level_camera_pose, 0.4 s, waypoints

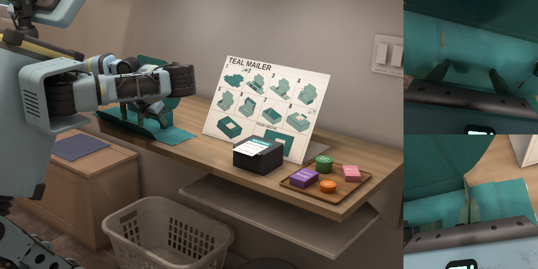R -157 704 1820, 40 81 42, 72 0 -69, 2. L -280 723 1897, 1 100 0, 71 0 -71, 92. Base. Camera 738, -1 38 92, 100 2 0
R461676705540581542572500431002 L430681724501600500571500429092 B500500500

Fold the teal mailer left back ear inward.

R461678706539582541573500431000 L427678727505600493572491432069
